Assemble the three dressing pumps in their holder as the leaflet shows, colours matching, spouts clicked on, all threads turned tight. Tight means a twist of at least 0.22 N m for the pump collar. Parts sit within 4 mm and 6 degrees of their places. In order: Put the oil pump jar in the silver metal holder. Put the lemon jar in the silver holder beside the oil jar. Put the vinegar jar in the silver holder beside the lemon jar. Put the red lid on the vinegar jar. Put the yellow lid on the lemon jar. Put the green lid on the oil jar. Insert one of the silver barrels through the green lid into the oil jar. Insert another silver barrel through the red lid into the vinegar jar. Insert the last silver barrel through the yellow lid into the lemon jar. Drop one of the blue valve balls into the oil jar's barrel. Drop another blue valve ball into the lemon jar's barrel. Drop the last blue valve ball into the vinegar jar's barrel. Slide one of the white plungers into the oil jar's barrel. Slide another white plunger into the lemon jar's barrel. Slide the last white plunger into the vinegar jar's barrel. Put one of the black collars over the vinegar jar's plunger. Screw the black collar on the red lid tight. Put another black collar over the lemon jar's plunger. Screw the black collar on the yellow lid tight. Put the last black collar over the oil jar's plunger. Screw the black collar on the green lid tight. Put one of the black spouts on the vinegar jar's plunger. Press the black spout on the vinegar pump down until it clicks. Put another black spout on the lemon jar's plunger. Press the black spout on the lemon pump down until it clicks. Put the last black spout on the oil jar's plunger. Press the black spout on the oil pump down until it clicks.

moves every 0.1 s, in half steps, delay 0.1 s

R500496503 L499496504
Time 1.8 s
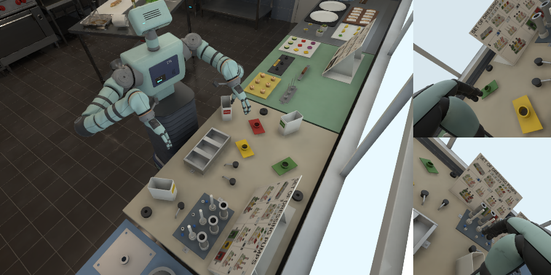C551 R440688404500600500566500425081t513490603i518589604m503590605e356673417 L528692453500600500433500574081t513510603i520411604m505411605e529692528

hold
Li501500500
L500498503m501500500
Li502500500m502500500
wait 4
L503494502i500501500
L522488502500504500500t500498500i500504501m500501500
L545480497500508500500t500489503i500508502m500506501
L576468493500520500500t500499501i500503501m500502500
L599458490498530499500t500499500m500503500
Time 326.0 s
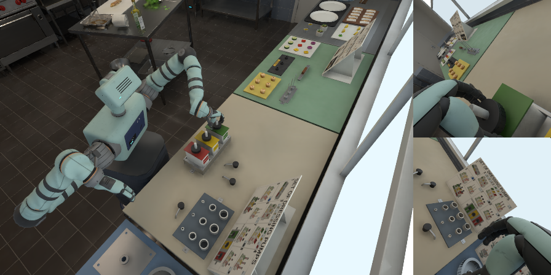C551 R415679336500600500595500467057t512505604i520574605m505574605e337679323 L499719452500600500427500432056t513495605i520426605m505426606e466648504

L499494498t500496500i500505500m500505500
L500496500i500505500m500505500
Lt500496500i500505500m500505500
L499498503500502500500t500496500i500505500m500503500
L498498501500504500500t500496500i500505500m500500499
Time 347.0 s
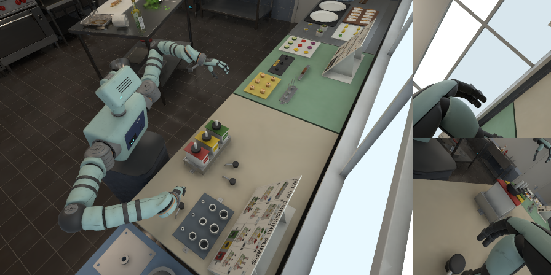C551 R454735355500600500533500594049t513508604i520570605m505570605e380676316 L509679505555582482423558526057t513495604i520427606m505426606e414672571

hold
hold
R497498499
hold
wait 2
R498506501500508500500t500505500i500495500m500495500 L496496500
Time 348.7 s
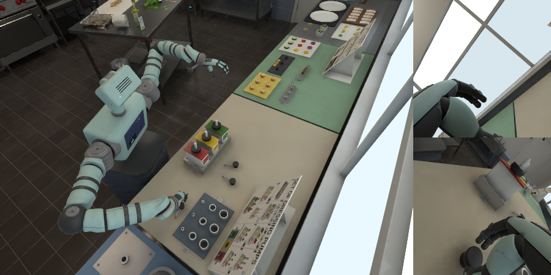C551 R454746355500600499549501587038t512514604i520564605m505564605e379679315 L508679506555582482423558526057t513495604i520427606m505426606e415672571

R497504499t501500501
R497488499
R497468499
R497450499
R496446501502500499500
R497462503
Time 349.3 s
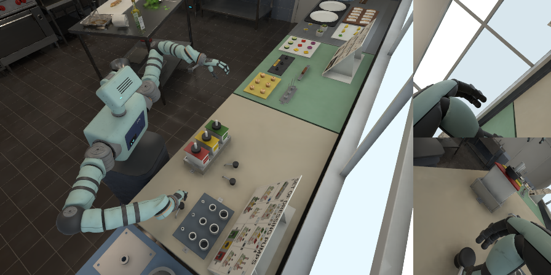C551 R454739355500600500549500587038t513514605i520564605m505564605e376677316 L509679505555582482423558526057t513495604i520427606m505426606e414672571

R499482503
hold
hold
hold
hold
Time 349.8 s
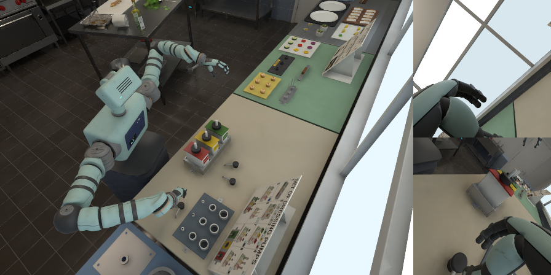C551 R454736355500600500549500587038t513514605i520564605m505564605e376676316 L509679505555582482423558526057t513495604i520427606m505426606e414672571

R496506501500492500500
R498518501500484500500
R497532499500478500500e526510500
R497544499500478500500e530514501
R498540501500486500500e523516499
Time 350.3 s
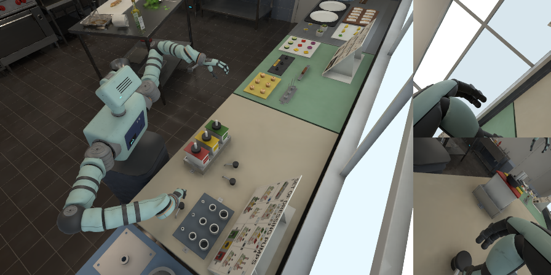C551 R454740355500600500539500592038t513514605i520564605m505564605e379678316 L508679505555582482423558526057t513495604i520427606m505426606e414672571

R498528501e513510499
R496514501
R496510500
Rt500501500
hold
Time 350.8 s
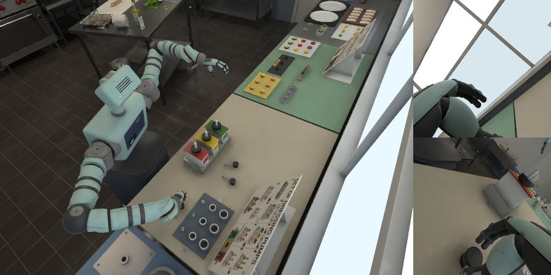C551 R454746355500600499533501594039t512513605i520564605m505564605e382679316 L508679506555582482423558526057t513495604i520427606m505426606e414672571

R499506498
R497490499t501502500
R497468499
R497450499t500501500
R496446501
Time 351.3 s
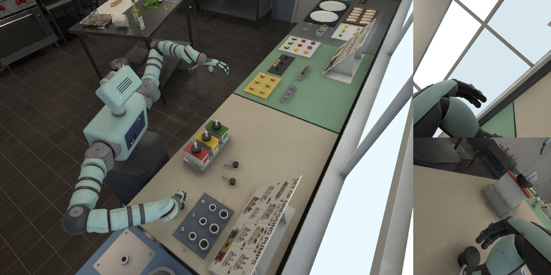C551 R454742355500600500533500594037t513515605i520564605m505564605e380678316 L509679505555582482423558526057t513495604i520427606m505426606e414672571

R497462503t500499500
R499482503
hold
R500498500
hold
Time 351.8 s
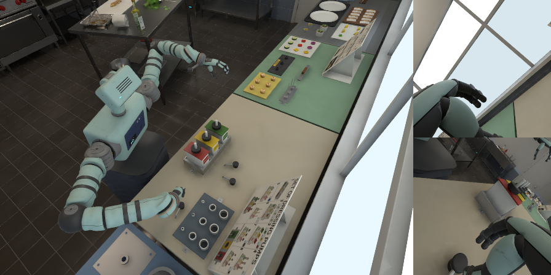C551 R454736355500600500533500594038t513514605i520564605m505564605e380676316 L508679505555582482423558526057t513495604i520427606m505426606e414672571

hold
R496472500
R490448497
R473432487500508500500
R452426476500518500500
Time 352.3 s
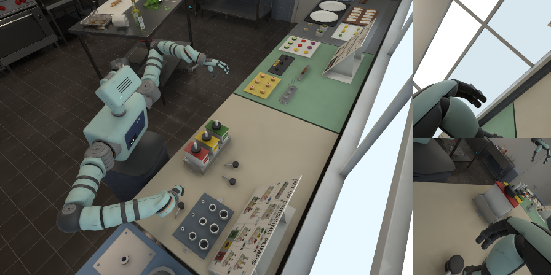C551 R453728355500600500534500594038t513514605i520564605m505564605e375674316 L509679505555582482423558526057t513495604i520427606m505426606e414672571

R431434467500534500500
R419446459500552500500
R421442459501562502500
R428432464501566502500
R433428467501564502500e411518529
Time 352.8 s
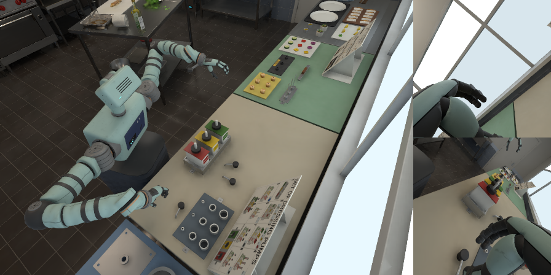C551 R433711345501600500571500570038t513514605i520564605m505564605e344674321 L508679505555582482423558526057t513495604i520427606m505426606e414672571

R436428470501560502500e427522527
R444434473500548500500
R452444476500532500500
R465458482501520502500
R478472487501512502500
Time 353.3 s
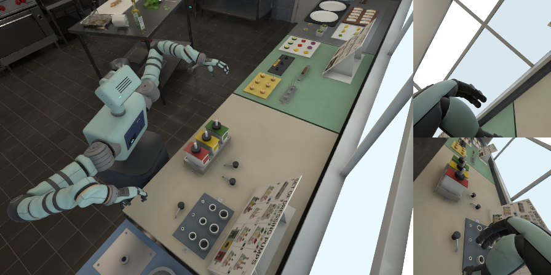C551 R418694337501600500595499533038t513514605i520564605m505564605e329678327 L508679505555582482423558526057t513495604i520427606m505426606e415672571

R487484494
hold
hold
hold
B502501495
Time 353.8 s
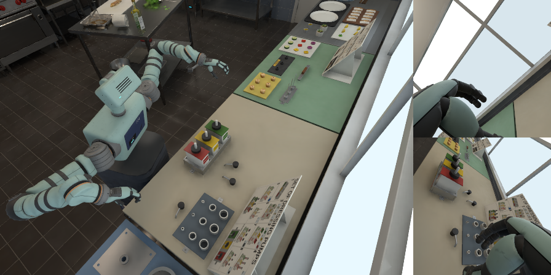C551 R416691336500600500596500529038t513514605i520564605m505564605e329678328 L508679505555582482423558526057t513495604i520427606m505426606e415672571

B509505482
B518510465
B525513451
B529514444
B529514444
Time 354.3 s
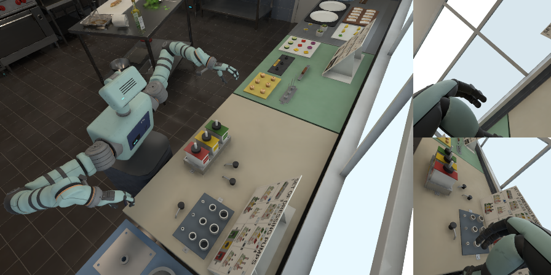C551 R411691331500600500599500515038t513514605i520564605m505564605e323678336 L526679486551582474427558537057t513495604i520427606m505426606e443672564

B524512452
B517509466
B508504484
R490496503
hold
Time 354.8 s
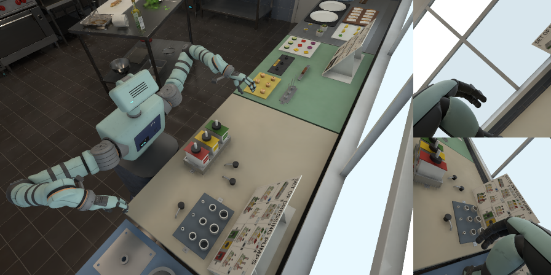C551 R406691328500600500600500505038t513514605i520564605m505564605e319678342 L538679469548582469432558545057t513495604i520427606m505426606e462672556

hold
hold
hold
hold
hold
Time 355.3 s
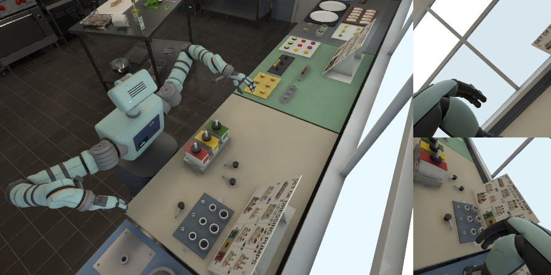C551 R407692328500600500600500505038t513514605i520564605m505564605e319678342 L538679469548582469431557545057t513495604i520427606m505426606e463672556

hold
hold
L493504478t500498500i500501500m500502500
L486514451501500502500t500495500
L478522422504502505500t500482499i499507500m500508499
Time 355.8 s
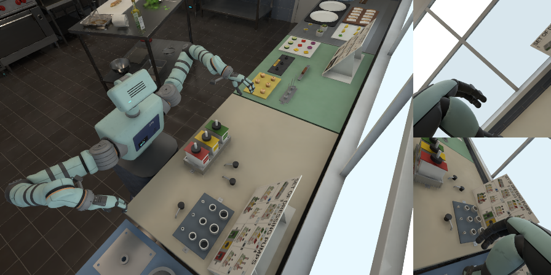C551 R406691328500600500600500505038t513514605i520564605m505564605e319678342 L536681464548582469431557545054t513494604i520427606m505427606e467671554

L470528401505502506500t500498500i500499500m500501500
L465530387506502508500i500501500m501500500
L460528381507502510500m500498500
L455526381508502514500e605502383
L451522382509502516500e586490370
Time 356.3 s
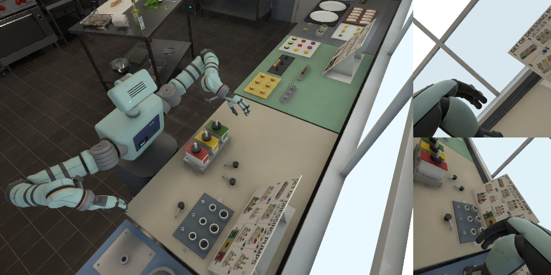C551 R406691328500600500600500505038t513514605i520564605m505564605e319678342 L526690433539588474427547549049t513491604i520430606m505429605e495672531

L444516383511504515500
L436512386511504515500
L431512389511504515500
L428512394512504516500
L421514399512504516500
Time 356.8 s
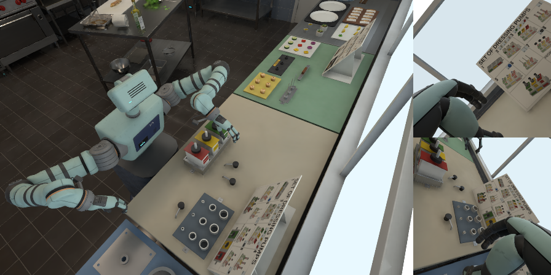C551 R406692328500600500600500505038t513514605i520564605m505564605e319678342 L508695401524596484422529556049t513491604i520430606m505429605e507666492

L416518403510504517500
L414526409509504516500
L411536416509504516500
L410550425508504514500
L412560431507504512500
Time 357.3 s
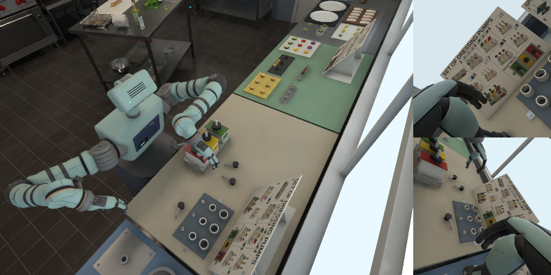C551 R406692328500600500600500505038t513514605i520564605m505564605e319678342 L484705376509599494421511560049t513491604i520430606m505429605e498663458

L415568438505502511500
L417574444504502509500
L425576451503502508500
L434574457502502506500
L445564466
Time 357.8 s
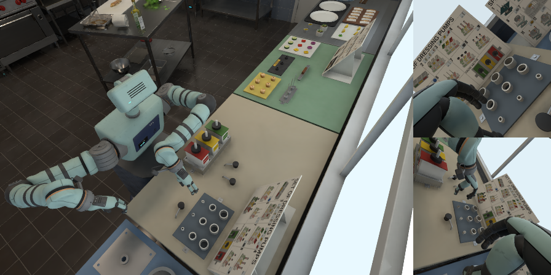C551 R406692328500600500600500505038t513514605i520564605m505564605e319678342 L462726360502600500421502562049t513492604i520430606m505429605e485672436

L458552476498502504500
L471538484
L480524490500500503500
L489510495
hold
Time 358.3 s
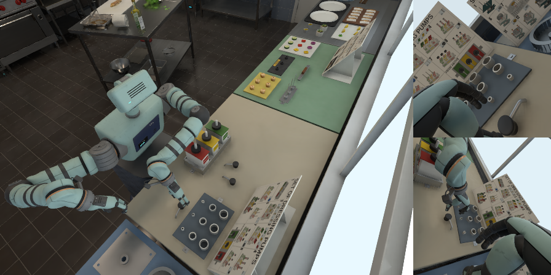C551 R406692328500600500600500505038t513514605i520564605m505564605e319678342 L454736355500600501421500562049t513492604i520430606m505429605e480678429

hold
hold
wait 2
L501496504
hold
hold
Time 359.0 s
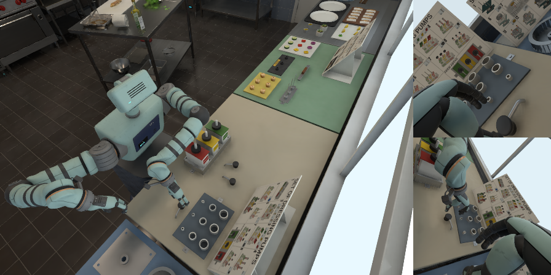C551 R406692328500600500600500505038t513514605i520564605m505564605e319678342 L454736355500600500421500562049t513492604i520430606m505429605e480678429

hold
L501510504t500495500i500504500m500505500
L501524504
L499536506499500498500i500504500m500505500
L499544506t500497500i500501500m500501500e504538495
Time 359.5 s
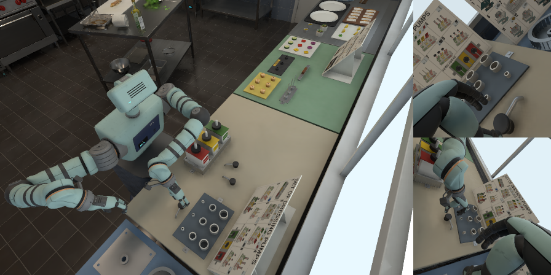C551 R406692328500600500600500505038t513514605i520564605m505564605e319678342 L454741355500600500421500562041t513487604i520434606m505434605e480681429

L498536504t500491499i500505499m500504499
L500526503t500498500i500502500m500502500
L500512503t500501500m500501500
Li500499500m500499500
Lm500499500
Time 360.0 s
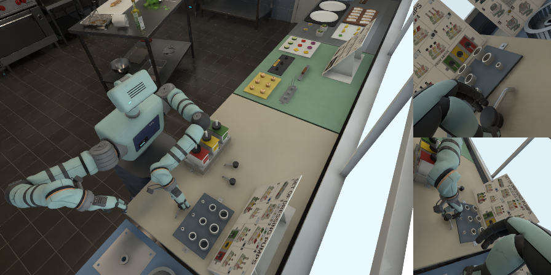C551 R406692328500600500600500505038t513514605i520564605m505564605e319678342 L454748355500600500421500562035t513484604i520436606m505436605e481686428

hold
Lt500497500i500503500m500502500
L500498503t500495500i500505500m500504500
L500500503m500504500
Lt500496500i500505500m500504500
L500498503t500501500i501500500m500504500
Lm500504500
